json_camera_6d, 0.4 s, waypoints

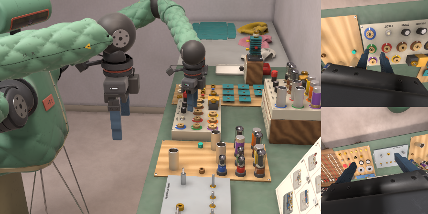R -90 34 986, 3 90 42, 7 -43 90, 110. L 119 -4 1594, 2 90 43, 42 -40 82, 32. Base. Camera 793, -3 -91 -42
{"right": {"position": [-0.090, 0.034, 0.986], "rotation": [-0.997, -0.009, 0.077, 0.074, -0.425, 0.902], "gripper": 0.110}, "left": {"position": [0.119, -0.004, 1.594], "rotation": [-0.909, -0.160, 0.384, 0.415, -0.401, 0.817], "gripper": 0.032}, "base": [0.000, 0.000, 0.000]}

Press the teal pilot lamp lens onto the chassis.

{"right": {"position": [-0.091, 0.034, 0.986], "rotation": [-0.997, -0.007, 0.078, 0.073, -0.427, 0.901], "gripper": 0.110}, "left": {"position": [0.139, 0.040, 1.512], "rotation": [-0.922, -0.140, 0.361, 0.386, -0.402, 0.830], "gripper": 0.032}, "base": [0.000, 0.000, -0.001]}
